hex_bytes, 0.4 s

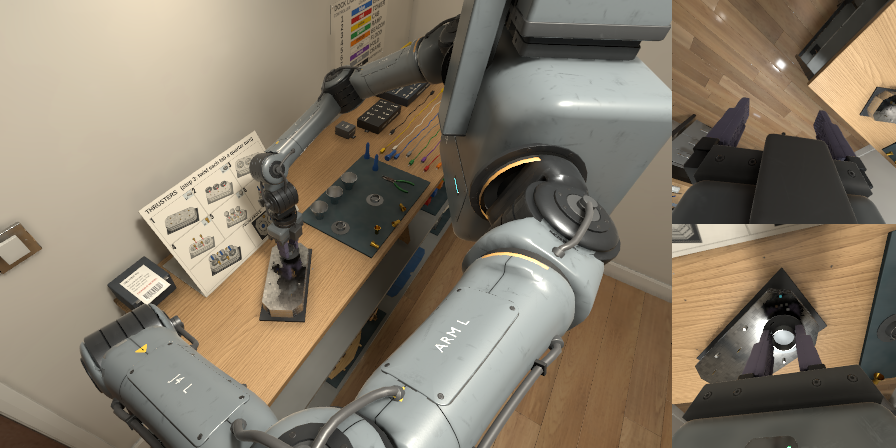R -133 879 698, 1 100 1, 55 -1 83, 32. L -220 682 171, 0 100 0, 7 0 100, 94. Base. Camera 951, 0 74 67, 100 0 0

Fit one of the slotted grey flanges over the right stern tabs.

81E7ED835800800800FE4800800800800800800000800800800
